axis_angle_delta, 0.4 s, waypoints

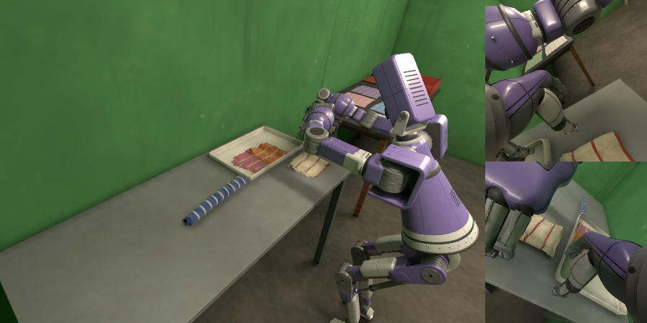R 596 -227 944, 0 0 -100, 6 100 0, 74, tips 15 3 124, 21 92 126, 4 91 125, -13 91 122. L 468 -218 959, 0 1 -100, 0 100 1, 66, tips 15 -7 125, 21 -87 126, 4 -87 125, -13 -88 122. Base. Camera -25 1142 1702, 52 -65 -56, -76 -65 5

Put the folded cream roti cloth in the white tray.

right position: -2.2 7.0 -1.5; rotation: 0.10 0.12 0.99 2.4; gripper: 6.2; thumb: 0.0 0.9 0.0; index: 0.0 -0.5 0.0; middle: 0.0 -0.4 0.0; ring: 0.0 -0.7 0.0
left position: -1.7 6.4 -2.3; rotation: -0.51 0.85 -0.08 0.1; gripper: 4.6; thumb: 0.1 -1.1 0.0; index: 0.0 0.7 0.0; middle: 0.0 0.4 0.0; ring: 0.0 0.3 0.0
base: 0.0 0.0 0.0
